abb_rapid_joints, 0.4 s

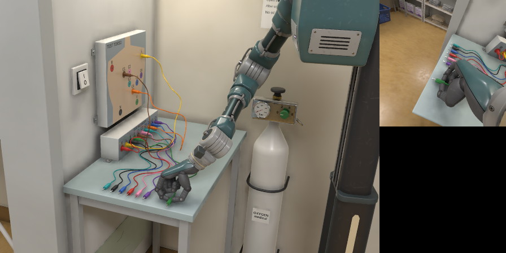R joints 24 32 -86 92 -18 -51 117, 395 -8 -1, 7 33 -94, 98 -19 0, 0, tips 17 35 106, 19 56 108, 7 44 63, -10 41 57, -22 41 51. Torso joints 902. Base. Camera 222 1074 656, 11 -93 -36, -99 -13 4
MoveAbsJ [24.0,32.5,-86.0,92.2,-18.0,-51.2,116.5], vmax, fine, tool0;
g_MoveTo 0.1;
Set_thumb [17.4,34.7,105.8];
Set_index [18.6,55.7,107.7];
Set_middle [6.8,44.0,63.2];
Set_ring [-9.5,40.9,57.2];
Set_little [-21.6,40.8,51.5];
Set_torso [901.7];
Set_base [0.0,0.0,0.0];

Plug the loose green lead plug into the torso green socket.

MoveAbsJ [24.3,34.2,-82.6,100.2,-15.8,-61.9,115.6], vmax, fine, tool0;
g_MoveTo 0.0;
Set_thumb [18.4,43.7,101.9];
Set_index [20.6,46.6,102.7];
Set_middle [6.8,43.9,63.2];
Set_ring [-9.9,42.7,55.8];
Set_little [-21.4,41.4,50.9];
Set_base [0.1,0.0,0.0];
